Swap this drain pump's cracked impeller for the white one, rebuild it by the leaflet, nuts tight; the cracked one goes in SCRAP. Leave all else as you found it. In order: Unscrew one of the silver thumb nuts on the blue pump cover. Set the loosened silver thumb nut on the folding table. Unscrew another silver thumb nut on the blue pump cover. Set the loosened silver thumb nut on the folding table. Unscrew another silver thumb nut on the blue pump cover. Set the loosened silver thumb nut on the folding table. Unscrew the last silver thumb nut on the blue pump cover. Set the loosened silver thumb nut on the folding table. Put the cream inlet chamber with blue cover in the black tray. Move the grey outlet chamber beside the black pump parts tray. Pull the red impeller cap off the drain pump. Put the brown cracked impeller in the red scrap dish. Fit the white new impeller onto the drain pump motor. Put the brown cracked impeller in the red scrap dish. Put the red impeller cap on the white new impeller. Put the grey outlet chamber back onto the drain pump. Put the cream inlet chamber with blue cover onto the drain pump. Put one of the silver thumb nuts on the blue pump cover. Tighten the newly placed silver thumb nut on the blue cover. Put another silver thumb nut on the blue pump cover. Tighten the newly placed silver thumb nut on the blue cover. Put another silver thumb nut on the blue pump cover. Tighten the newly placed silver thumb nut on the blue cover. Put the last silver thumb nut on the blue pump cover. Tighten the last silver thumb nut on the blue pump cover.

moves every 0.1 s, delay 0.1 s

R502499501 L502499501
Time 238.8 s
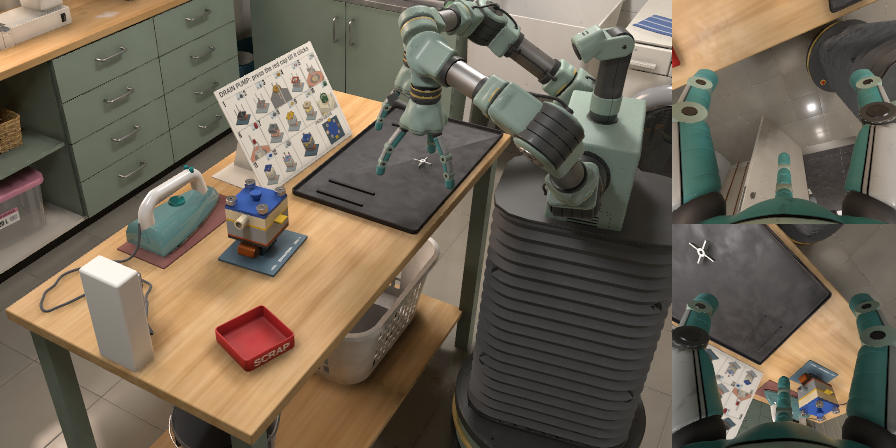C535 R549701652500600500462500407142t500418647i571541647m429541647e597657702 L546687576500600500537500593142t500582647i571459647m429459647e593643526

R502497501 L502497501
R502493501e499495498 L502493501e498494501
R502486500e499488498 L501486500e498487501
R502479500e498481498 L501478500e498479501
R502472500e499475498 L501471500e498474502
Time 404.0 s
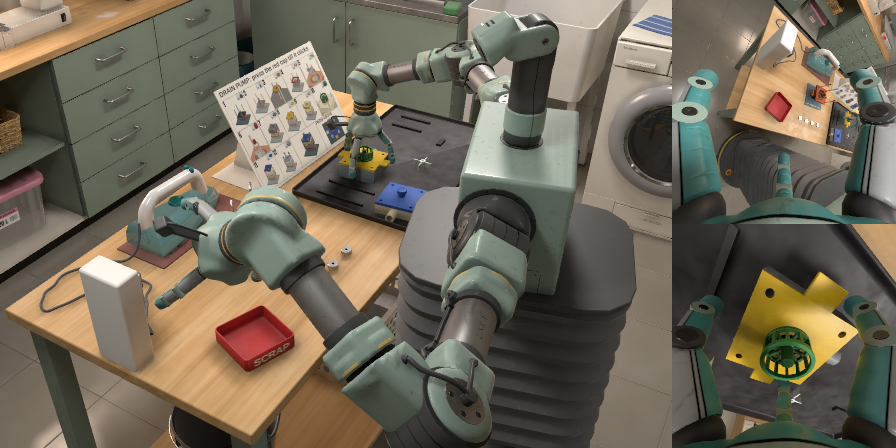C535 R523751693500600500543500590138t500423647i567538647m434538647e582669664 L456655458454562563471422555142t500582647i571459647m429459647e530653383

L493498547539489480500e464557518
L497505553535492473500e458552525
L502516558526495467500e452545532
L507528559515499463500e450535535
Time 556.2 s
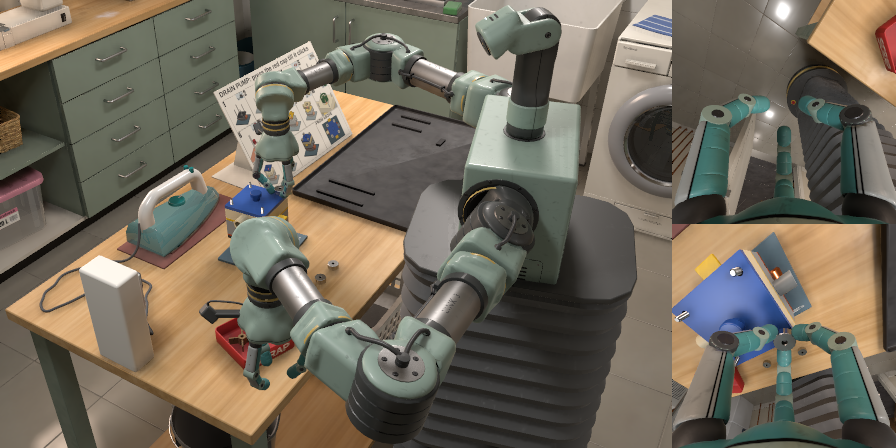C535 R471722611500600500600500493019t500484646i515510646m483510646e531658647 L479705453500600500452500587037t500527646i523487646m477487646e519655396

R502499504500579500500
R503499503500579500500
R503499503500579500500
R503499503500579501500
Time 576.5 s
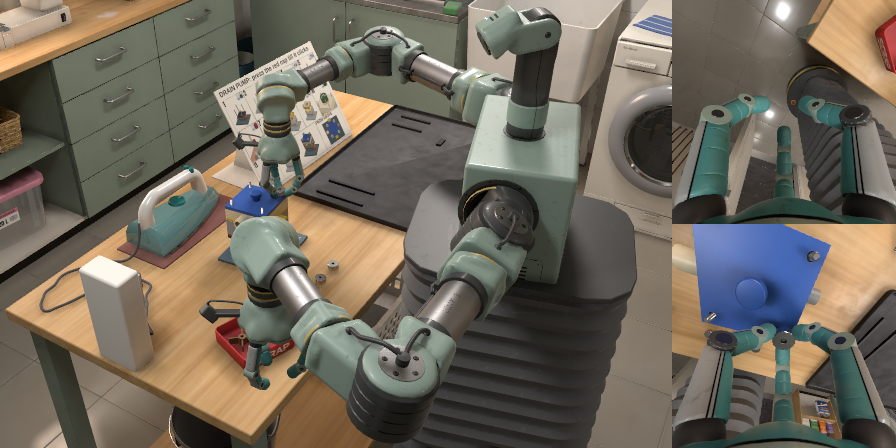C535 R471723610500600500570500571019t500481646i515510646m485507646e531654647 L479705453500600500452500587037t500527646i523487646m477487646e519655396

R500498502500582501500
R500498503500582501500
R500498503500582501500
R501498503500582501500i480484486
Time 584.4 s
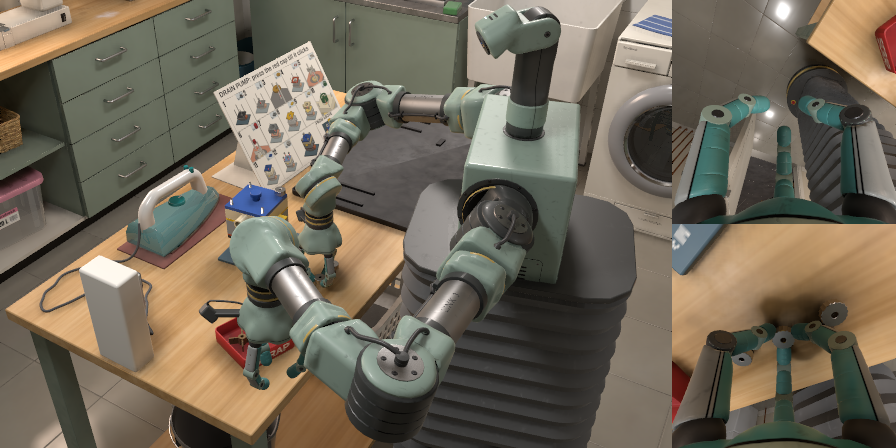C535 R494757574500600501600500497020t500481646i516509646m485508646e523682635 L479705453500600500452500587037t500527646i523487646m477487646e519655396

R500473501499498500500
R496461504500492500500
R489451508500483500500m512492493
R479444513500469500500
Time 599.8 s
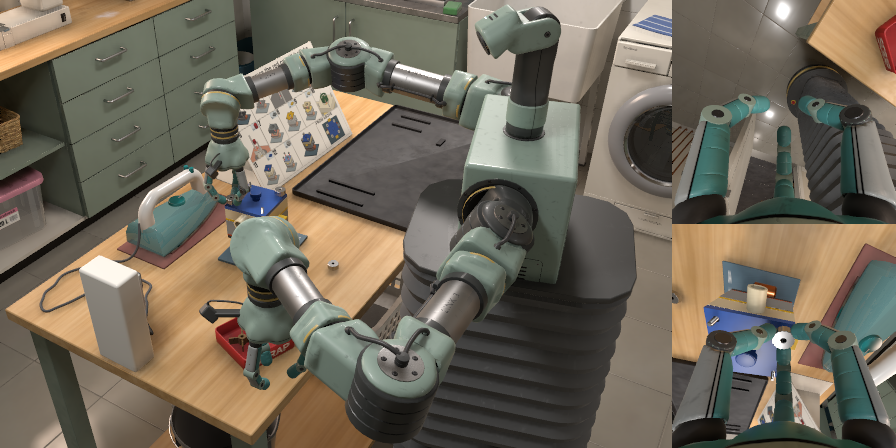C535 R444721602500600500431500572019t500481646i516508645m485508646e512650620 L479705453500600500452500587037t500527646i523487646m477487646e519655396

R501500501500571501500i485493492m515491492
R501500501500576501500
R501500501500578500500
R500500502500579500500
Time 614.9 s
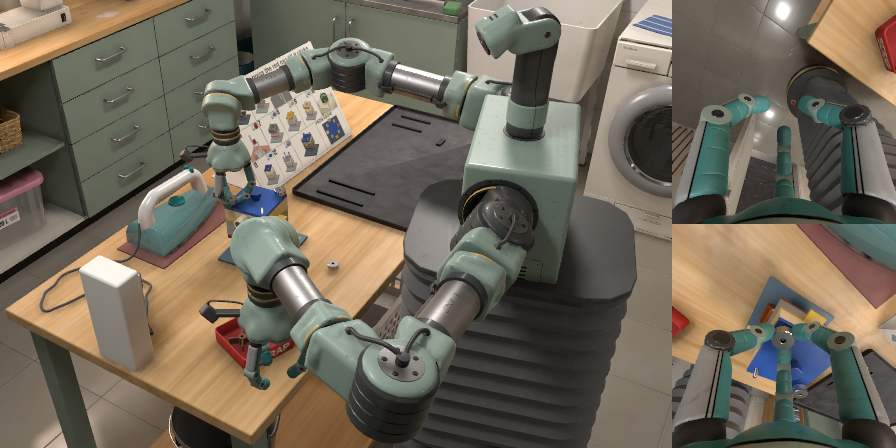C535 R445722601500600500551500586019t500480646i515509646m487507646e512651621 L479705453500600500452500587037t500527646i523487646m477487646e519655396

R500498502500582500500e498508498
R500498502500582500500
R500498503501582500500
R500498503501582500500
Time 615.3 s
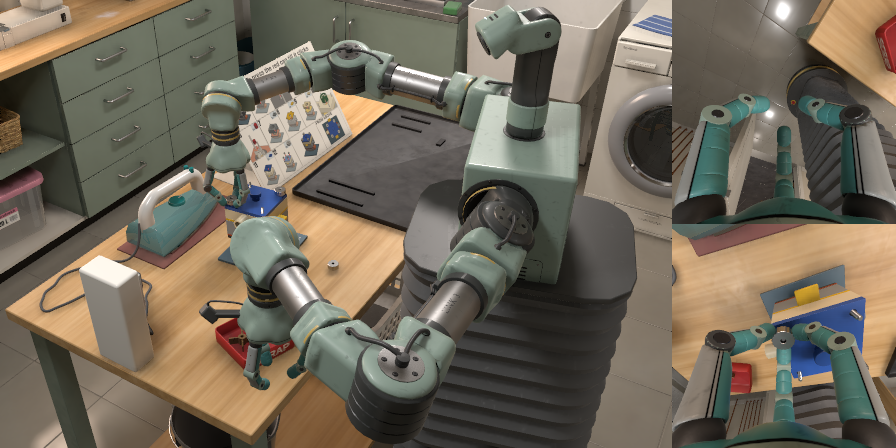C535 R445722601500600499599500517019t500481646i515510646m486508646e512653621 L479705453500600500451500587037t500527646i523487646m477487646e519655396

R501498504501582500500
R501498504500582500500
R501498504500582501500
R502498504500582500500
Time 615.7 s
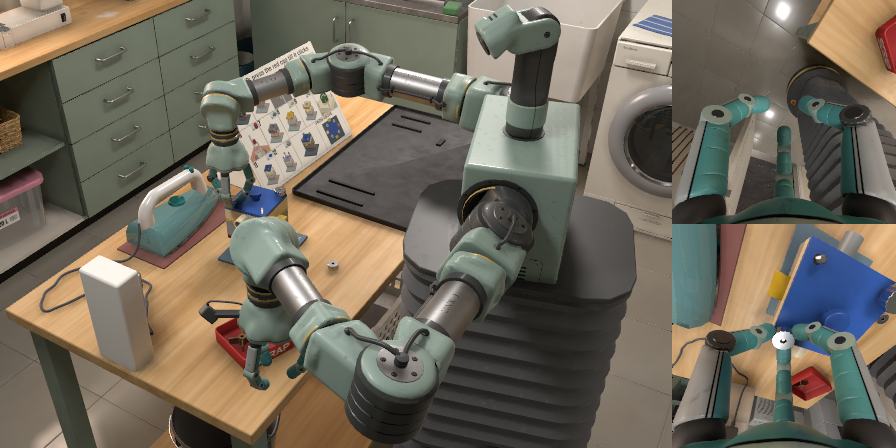C535 R444722601500600500577499436019t500481646i515510646m486508646e512654621 L479705453500600500452500587037t500527646i523487646m477487646e519655396

R502498504501583500500
R503498504500583500500
R503498504500583500500
R503498504500582500500
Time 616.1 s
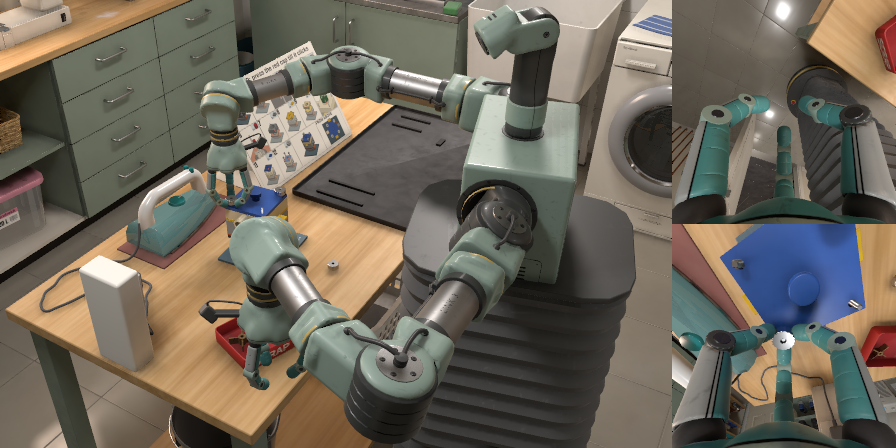C535 R444722601500600499501499400019t500481646i515510646m486508646e512656622 L478705453500600500452500587037t500527646i523487646m477487646e519655396

R503498503500582500500
R504498503500580499500
R504498503500570500500
R504498502500557500500t500508497i488492494m512494494
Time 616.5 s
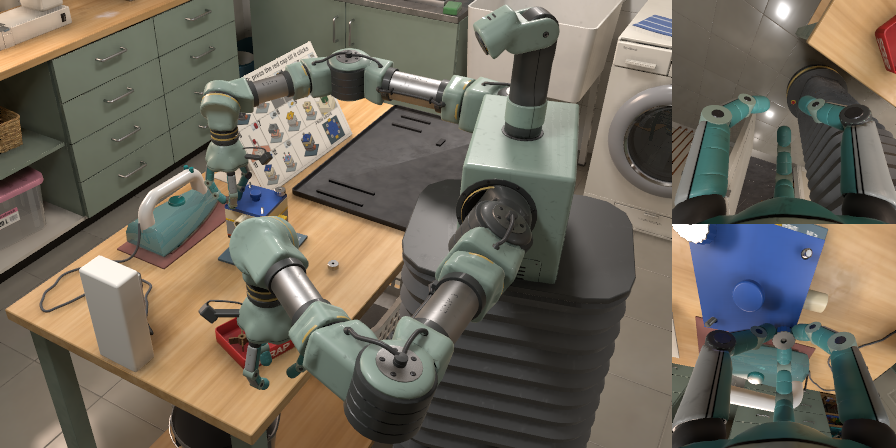C535 R444722601499600500425499434019t500481645i515510646m487508646e512657622 L478705453500600500452500587037t500527646i523487646m477487646e519655396

R504498502500537500500t500502499i496497498m504498498
Rt500499500i501500500m499500500
Rt500497500i501501500m498500500
R503498501500501500500t500496500i502501500m497500500
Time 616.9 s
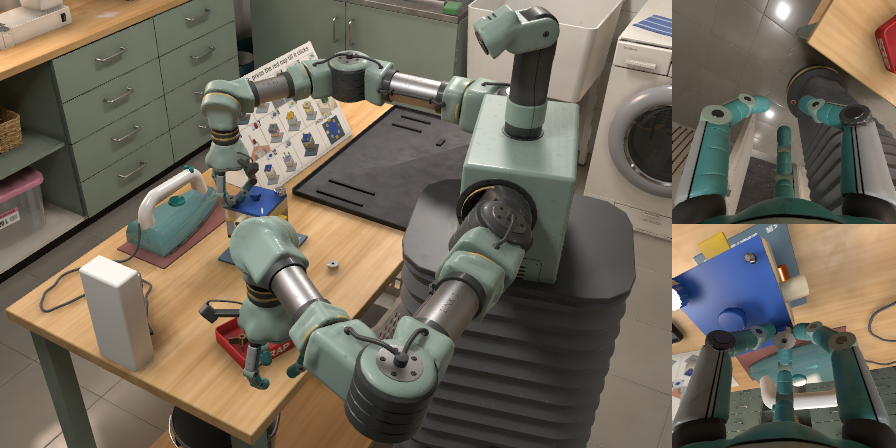C535 R444722602499600500403499478022t500481646i517511647m486510647e513658623 L479705453500600500452500588037t500527646i523487646m477487646e519655396

R502499501500489500500t500496500i502501499m497501499
R502499501500475500500t500499500i502501499m497501499
R501499501500454500500
R501499501500438500500i501500500m499500500
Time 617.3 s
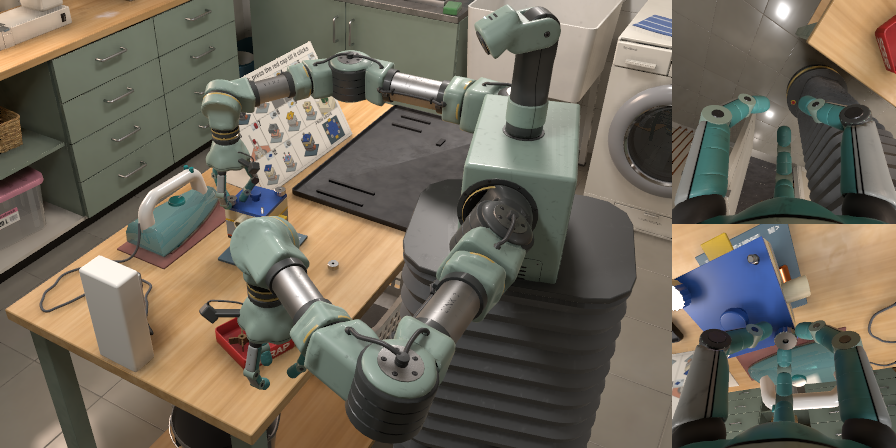C535 R444722602500600499404500471028t500476646i519512646m483511646e513658623 L479705453500600500452500587037t500527646i523487646m477487646e519655396

R502498500500426500500
R502499501500421500500t500499500i502500500m497502500
R502498500500419501500t500498501m497502501
R502499501500419501500
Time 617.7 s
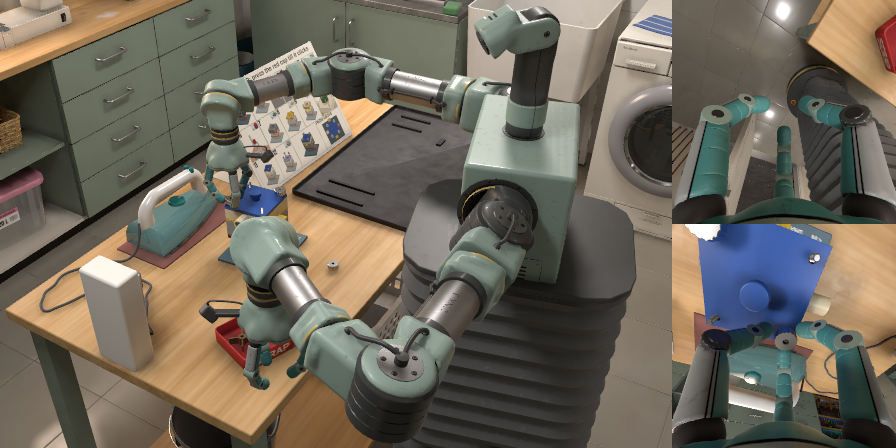C535 R444722602500600499445500416029t500477646i520512646m481511646e512656622 L479705453500600500452500587037t500527646i523487646m477487646e519655396

R502498501500419501500
R502499501500418500500t500499500m499500500
R502499500501418500500
R502499500501418500500
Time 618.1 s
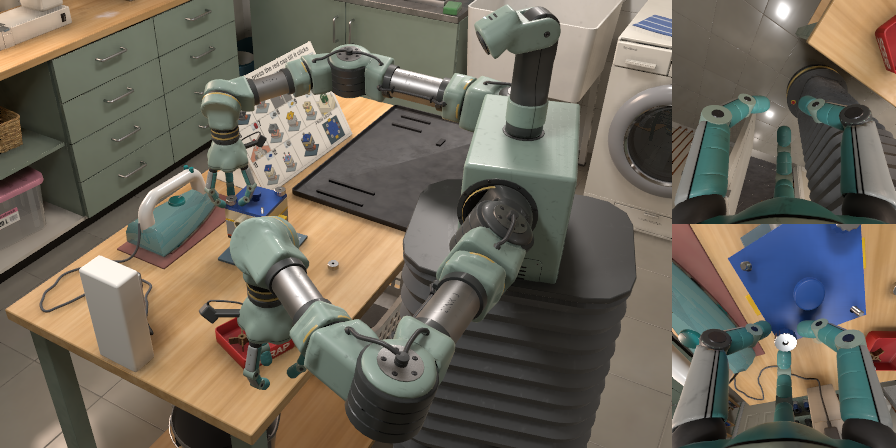C535 R444722602500600499528500404033t500475646i522513646m479513647e512655622 L479705453500600500452500587037t500527646i523487646m477487646e519655396

R502498500500418501500
R502499502500418500500i503498501
R503500503500418500500i504499501
R502499502500418500500
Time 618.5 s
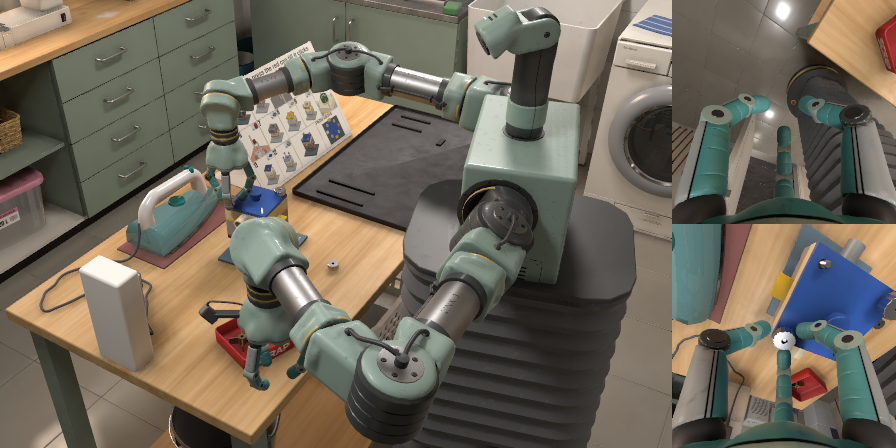C535 R444722601500600500591500459033t500475646i521513646m478512647e512653621 L479705452500600500451500587037t500527646i523487646m477487646e519655396

R502499501500418501500
R502499499500418501500
R502499499500418500500
R502498500500418500500
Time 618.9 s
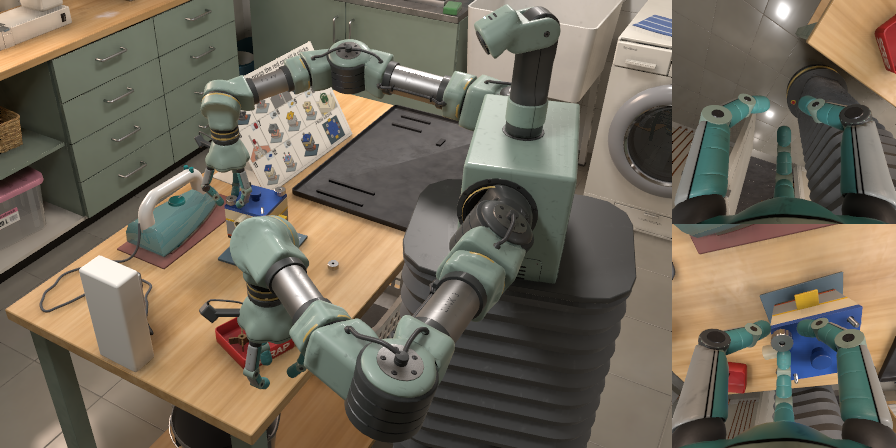C535 R444722602500600500590500543034t500475646i522512647m478512647e512652621 L479705453500600500452500588037t500527646i523487646m477487646e519655396

R502499501500418500500
R502499501500419500500
R502499501500419500500
R502500502500419500500m500504501
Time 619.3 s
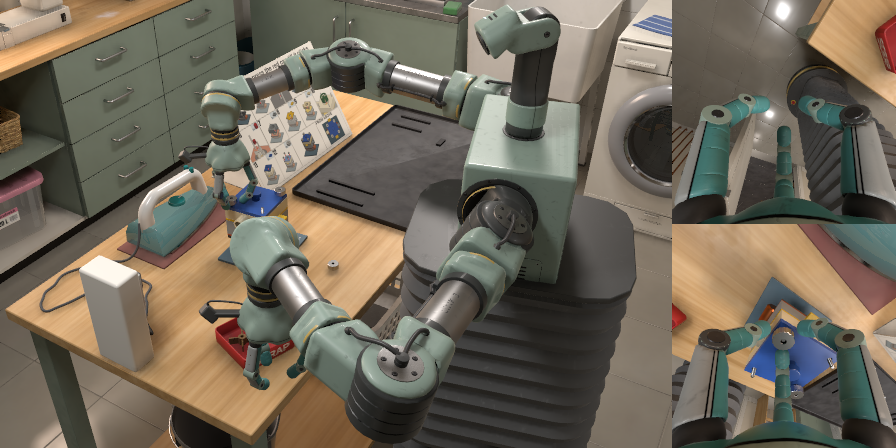C535 R444722601500600500526500597033t500475646i522512646m478509646e512651620 L479705453500600500452500587037t500527646i523487646m477487646e519655396

R503500502500418500500m498504501
R502499502500420500500t500504500i496499500m503499500
R502499501500429500500i496498500m504498500
R502499500500443500500t500504500i496498500m504497500
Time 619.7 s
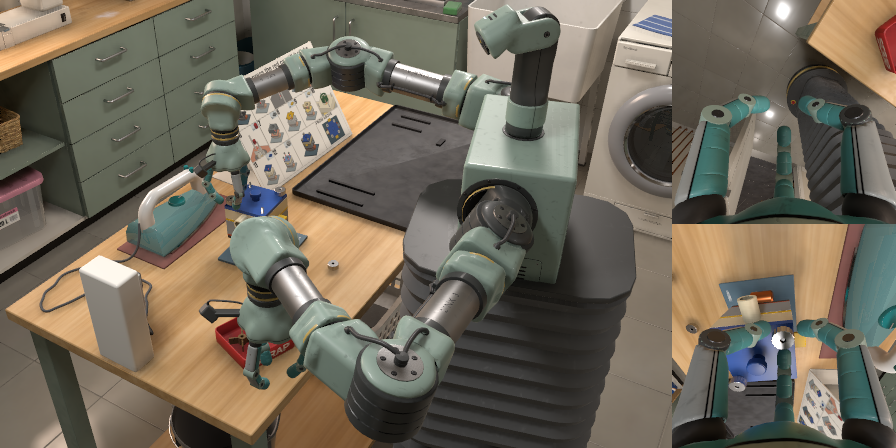C535 R444722602500600500444500583033t500475646i522512646m479513647e512650620 L479705453500600500452500587037t500527646i523487646m477487646e519655396

R502498500500463500500t500504500i496498500m504497500
Rt500504500i496498500m504497500
R502499501t500499500i496498500m504498500
R502499501t500499500i500499500m504498500
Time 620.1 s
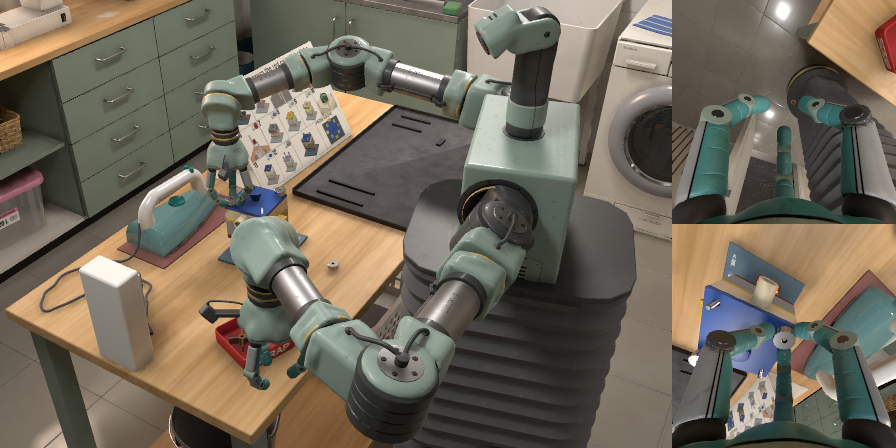C535 R444722602500600500411500546023t500480647i517511647m484509647e512650620 L479705453500600500452500587037t500527646i523487646m477487646e519655396

Rt500504498i496497498m503498498
Rt500510497i490494495m509495495
Rt500514494i484490491m515492491
Rt500514494i482489490m516491491
Rt500509496i487492493m511494494
R502498500499507500500t500511495i485490492m514492492
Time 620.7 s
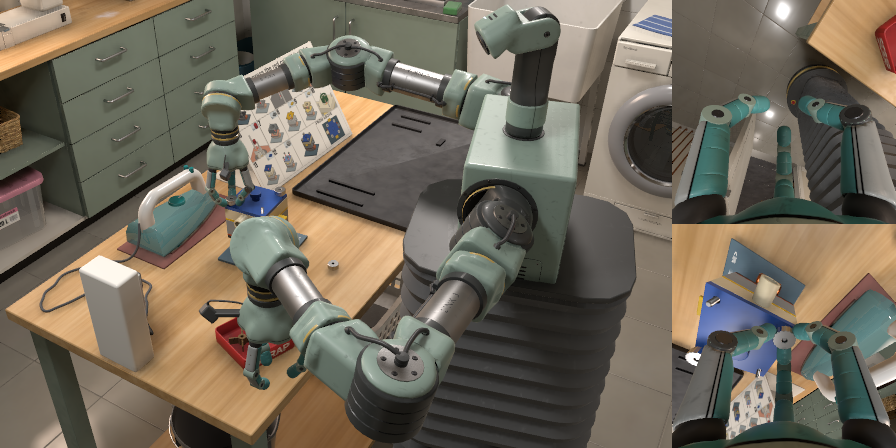C535 R444722602500600500410500544019t500481646i516510646m486508646e512650620 L479705453500600500452500587037t500527646i523487646m477487646e519655396

R502498500499518500500t500512495i484490491
R502499500500536500500
R502499500500554500500
R502499500500568500500
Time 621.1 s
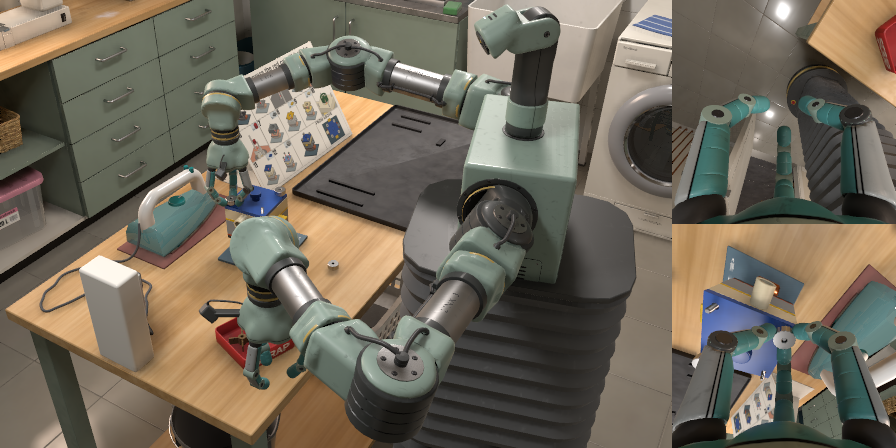C535 R444722602500600500418500557019t500481646i516510646m487508646e512650620 L479705453500600500452500587037t500527646i523487646m477487646e519655396

R502499501500576500500
R501499501500580500500t500514493i483490490m516491490
R501498501500582500500t500516493i481488489m518490489
R501498501500582501500t500517491i479487487m520489487e498508500
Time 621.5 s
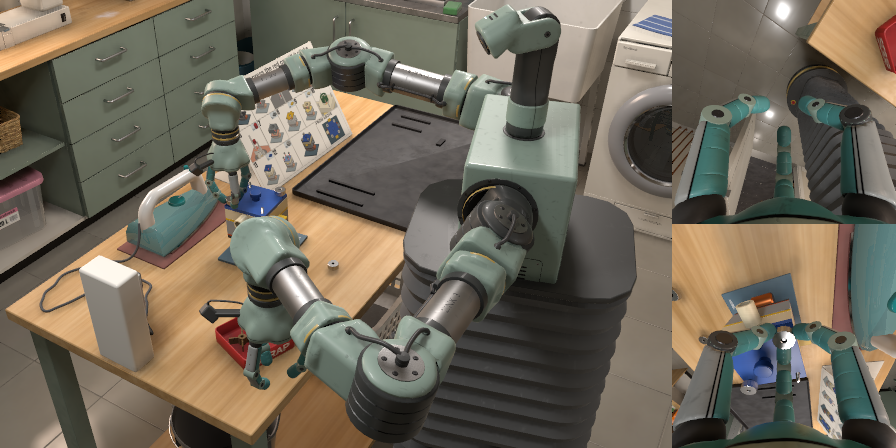C535 R445722602500600500478500598019t500481646i516510646m486508646e512650620 L479705453500600500452500587037t500527646i523487646m477487646e519655396

R501498501501582501500t500518490i478486486m521489486
R501498502500582500500t500518491
R500498502500582500500
R500498503500582500500
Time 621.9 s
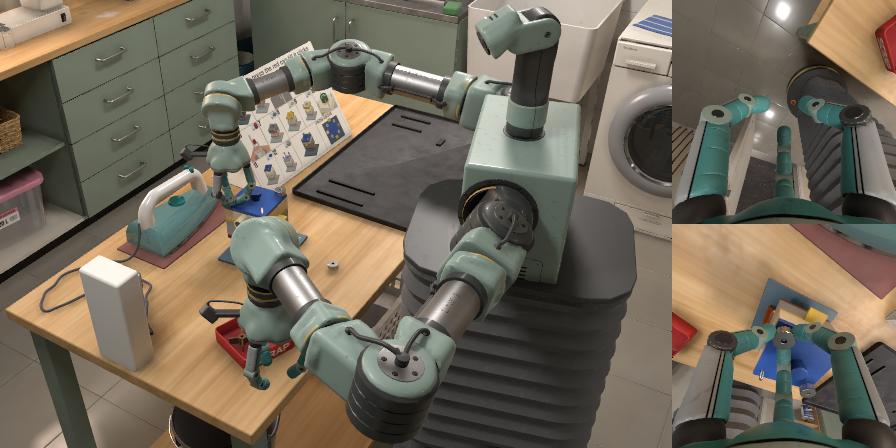C535 R445722601500600500560500580018t500482646i515510646m486508646e512652621 L479705453500600500452500587037t500527646i523487646m477487646e519655396

R501498503501582500500
R501498503501582500500
R501498503501583500500
R501498504500583500500
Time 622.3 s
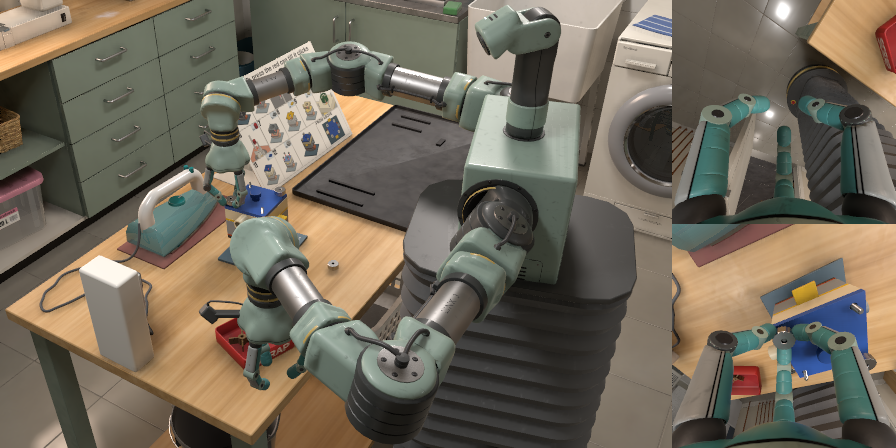C535 R444722601500600500600500507019t500482646i515510646m486508646e512653621 L479705453500600500452500587037t500527646i523487646m477487646e519655396

R502498504500583500500
R502498504500582500500
R502498504500582500500
R502498503500582500500i477491486m519483486
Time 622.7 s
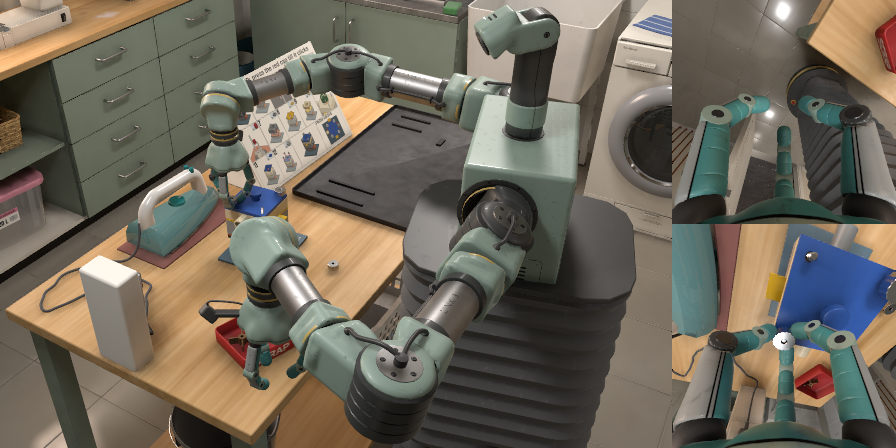C535 R444722601500600499569499428019t500482646i516507646m488512646e512654621 L479705453500600500452500587037t500527646i523487646m477487646e519655396

R502498503501583500500
R503498502500583500500i475493487m517480487
R502498502500583500500i474495487m516477486
R502498502500582500500i473497487m515475486
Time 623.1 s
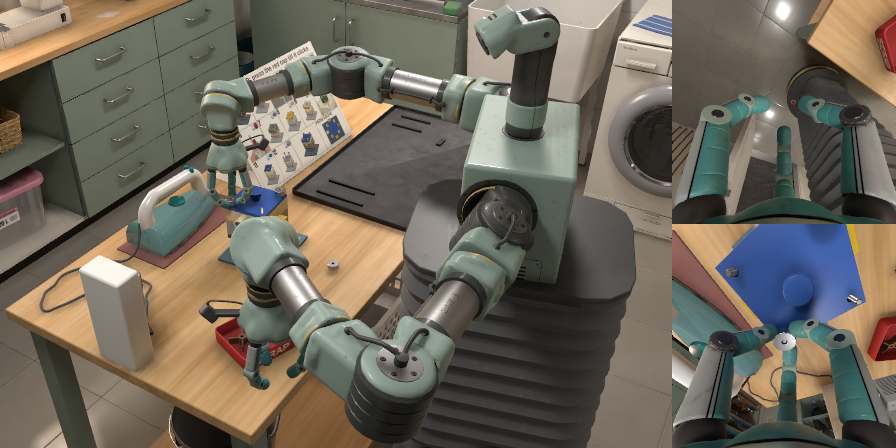C535 R444723601500600500490500400019t500483646i517505646m490515646e512656622 L479705453500600500452500588037t500527646i523487646m477487646e519655396

R502498502500582500500i473497486m514475486
R502499502500572500500i471499486m514474486
R501499501500478501500i471502486m515476486
R501499501
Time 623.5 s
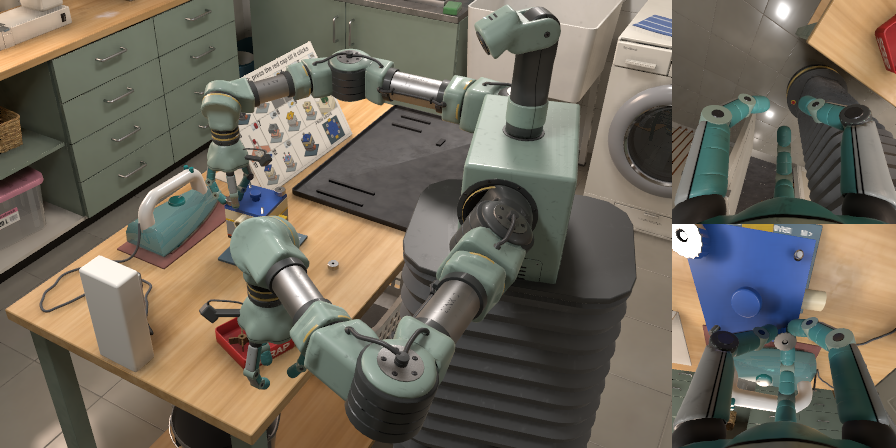C535 R444722601500600500419500441019t500483646i518503646m488513646e512658622 L479705453500600500452500587037t500527646i523487646m477487646e519655396

Ri471504486m515476486
hold
R500498502500485500500i474498486m521484486
Rt500515492m525490485
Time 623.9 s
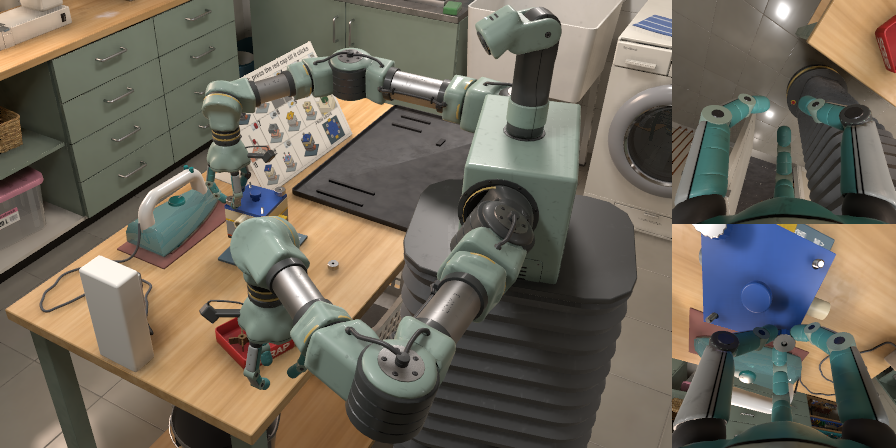C535 R445723601500600499444499417019t500484645i513510646m481503646e513657623 L479705453500600500452500587037t500527646i523487646m477487646e519655396

hold
Rt500507496i488496494m513495494
Rt500499500i499500500m500499500
Rt500498500i501501500m498500500
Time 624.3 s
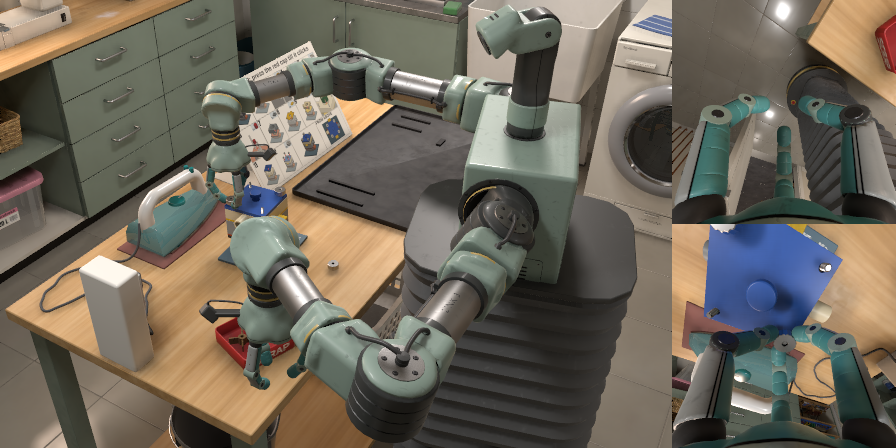C535 R445723601500600499448500415019t500484645i514511646m481504646e512657622 L479705453500600500452500587037t500527646i523487646m477487646e519655396

Rt500498500i501502500m497501500
Rt500497500i501502499m496502500
Rt500495500i503503499m496504500
R502499500t500494500i504502499m499506500
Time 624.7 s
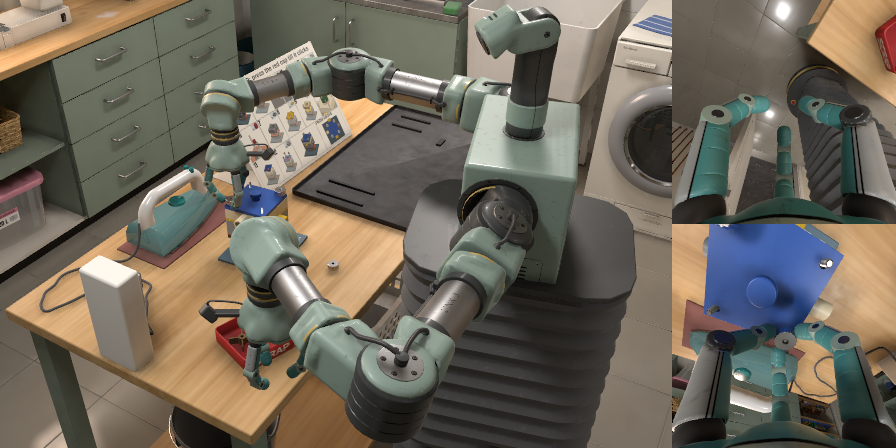C535 R444722602500600499448499415027t500480645i518512646m478505646e512657622 L478705453500600500452500587037t500527646i523487646m477487646e519655396

Rt500496501i504501500m501506500
Ri502499501m501505500
Rm501503500
hold
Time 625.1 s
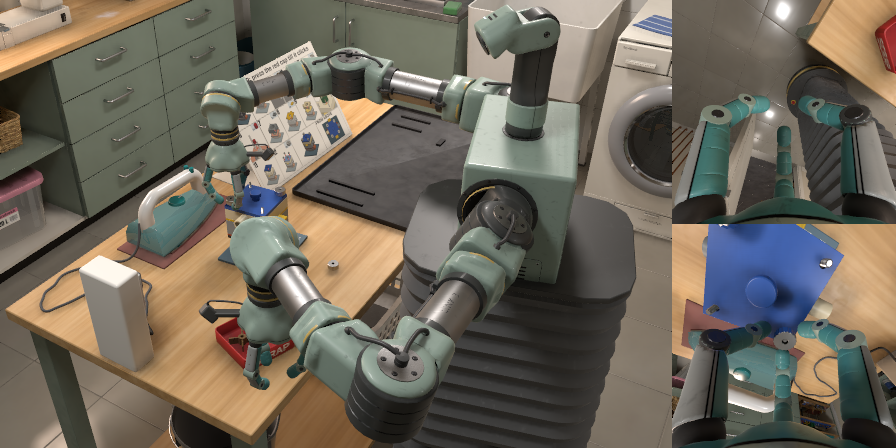C535 R444722601500600500448499415034t500475646i522513647m478512646e512657622 L479705453500600500452500587037t500527646i523487646m477487646e519655396

R502497501
R502493501
R503484500
R503472500500499500500
R507463496500493500500
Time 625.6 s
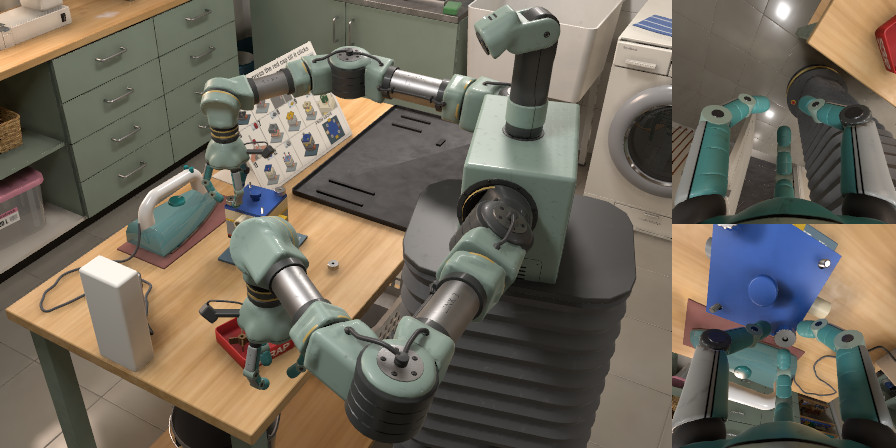C535 R444720602500600500448500415033t500475646i521513647m478512646e512656622 L479705453500600500452500587037t500527646i523487646m477487646e519655396

R513459492500483500500
R523464485500470500500
R533474478500455500500
R541490471500443500500
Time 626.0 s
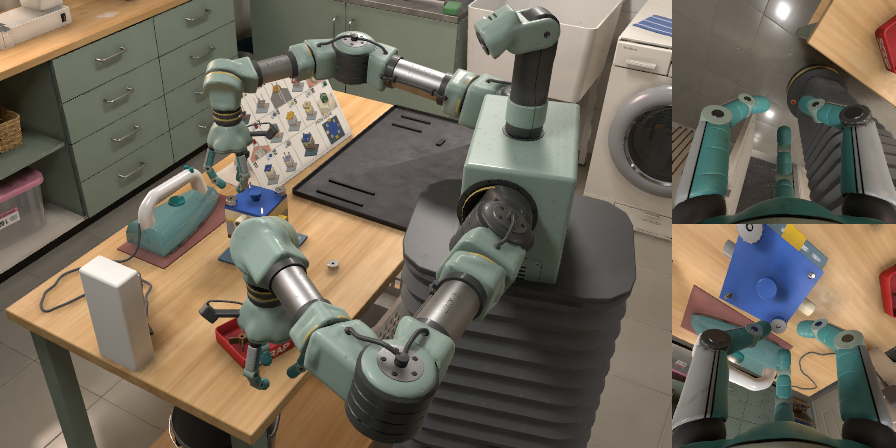C535 R448709599500600500465500406033t500475646i521513647m478512646e514648624 L479705453500600500452500587037t500527646i523487646m477487646e519655396

R546507467500435500500
R550524465500430500500
R551539464500428500500
R551549464500427500500
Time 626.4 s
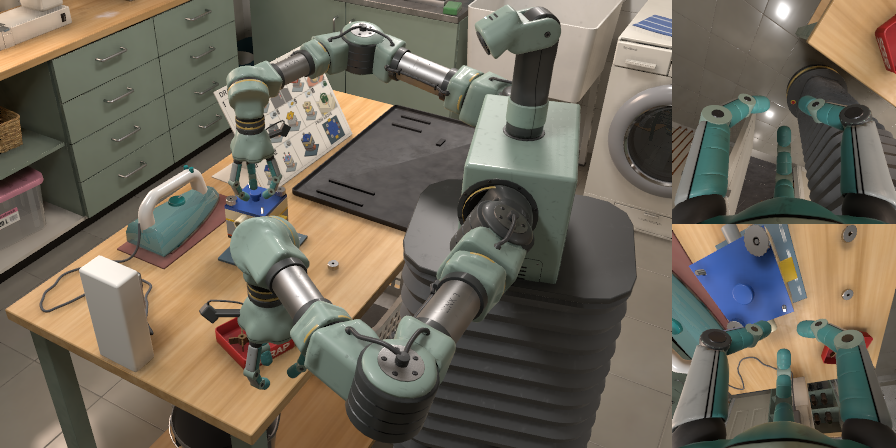C535 R461711589499600500532500405033t500475646i521513647m478512646e518645630 L479705453500600500452500587037t500527646i523487646m477487646e519655396

R551555463500427500500
R551557464500428499500
R551558464500429499500
R547555467500435499500
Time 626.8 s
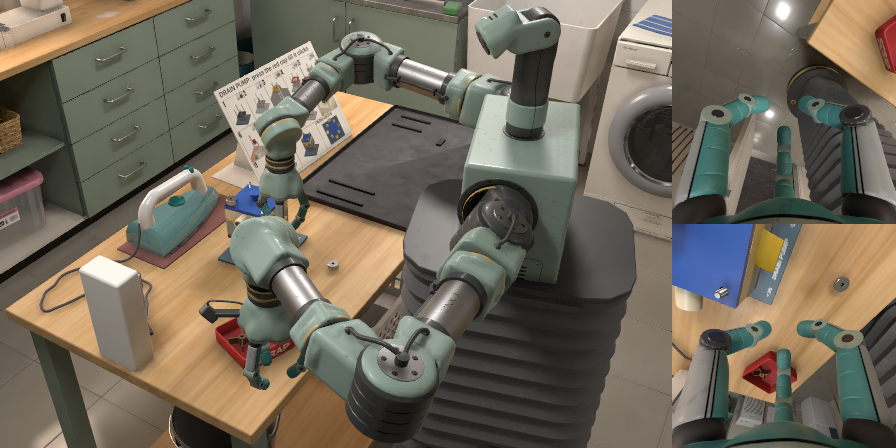C535 R476728577500600501589501455033t500475646i521513647m478512646e519652632 L479705453500600500452500587037t500527646i523487646m477487646e519655396

R541551471499443500500
R531541478499457500500
R521531486499471500500
R513519493500484500500
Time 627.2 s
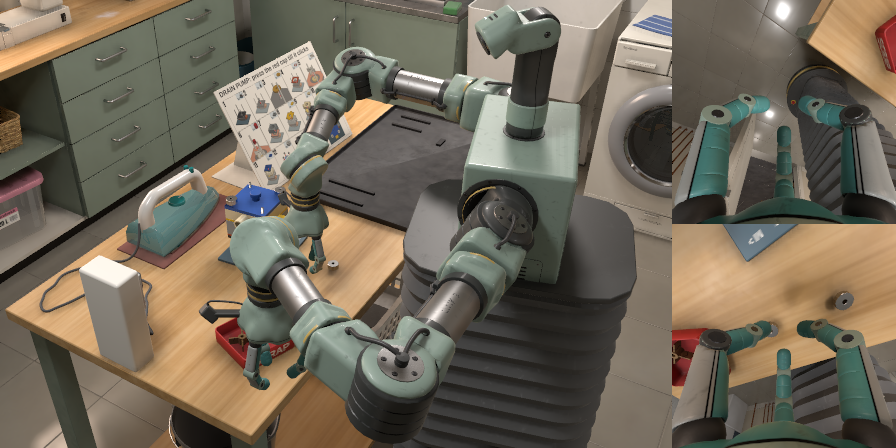C535 R488744569500600500599500512033t500475646i521513647m478512646e516659629 L479705453500600500452500587037t500527646i523487646m477487646e519655396

hold
hold
R502501500
hold
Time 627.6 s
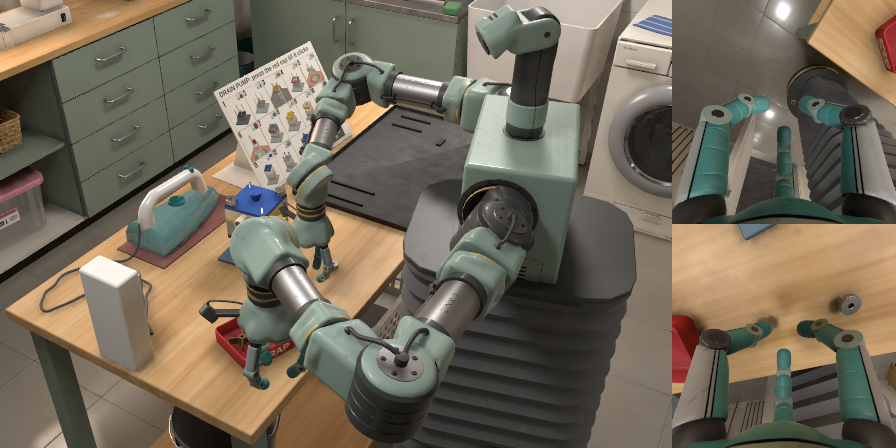C535 R490747567500600500598500521033t500475646i521513647m478512646e515662627 L479705453500600500452500587037t500527646i523487646m477487646e519655396

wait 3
R501498501
R500499501
hold
R500499501
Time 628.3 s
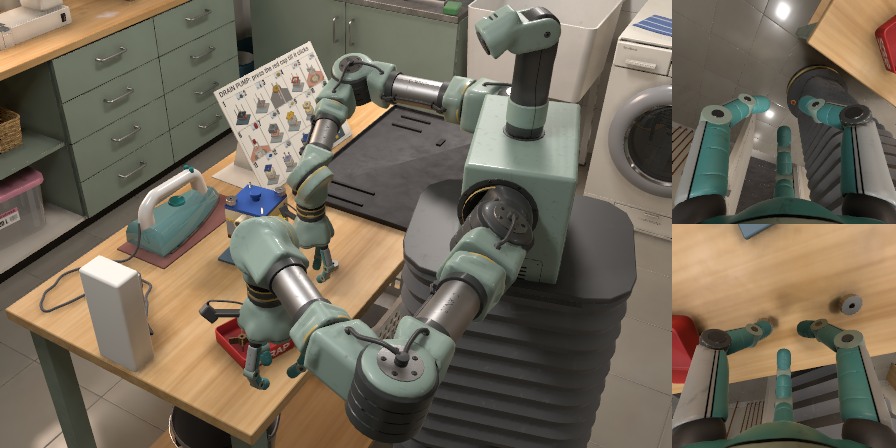C535 R490748567500600500598500521033t500475646i521513647m478512646e515662627 L479705453500600500452500587037t500527646i523487646m477487646e519655396

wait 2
R504498498
R508498494
R516498487
R523498480
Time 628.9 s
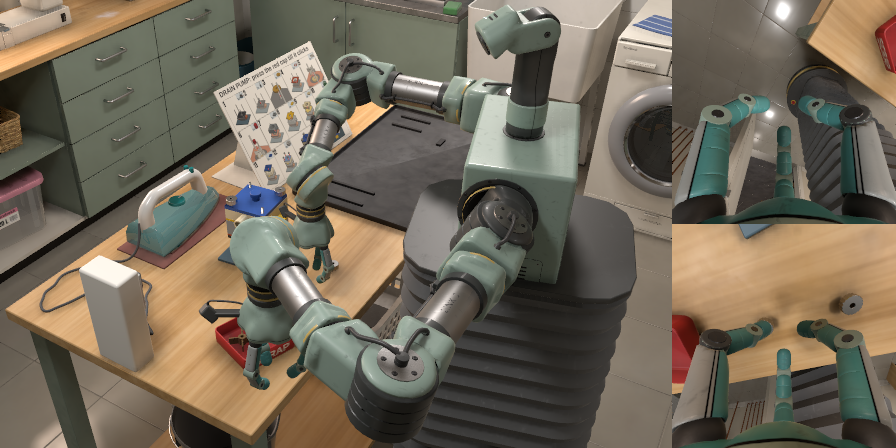C535 R490748567500600500598500521033t500475646i521513647m478512646e515662627 L479705453500600500452500587037t500527646i523487646m477487646e519655396

R529498474
R530498473
R526499477
R519499484
